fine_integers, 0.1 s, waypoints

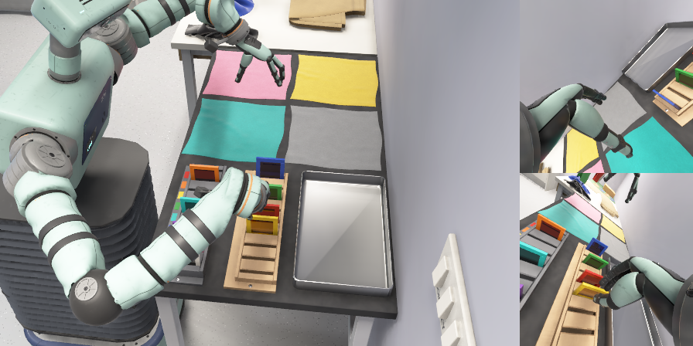R 525 -183 127, -8 9 -99, 38 92 6, 16, tips 12 25 105, 18 54 105, 3 54 105. L 500 136 233, 0 0 -100, -100 0 0, 81, tips 13 10 103, 18 -89 104, 3 -90 105. Base. Camera 628 -935 973, -8 71 -70, 99 11 0
52464,-18255,12677,-5871,-29823,-1175,1569,1243,2538,10482,1751,5377,10505,328,5357,10541,50006,13646,23251,22224,-22195,-32,8060,1270,1033,10331,1784,-8905,10426,343,-8954,10524,0,0,0

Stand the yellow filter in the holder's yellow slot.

52897,-17329,12419,-4071,-30418,-768,1518,1231,2543,10483,1828,5357,10549,329,5316,10495,49972,13613,23271,22224,-22190,1,8060,1270,1033,10331,1784,-8905,10426,343,-8954,10524,85,-16,7
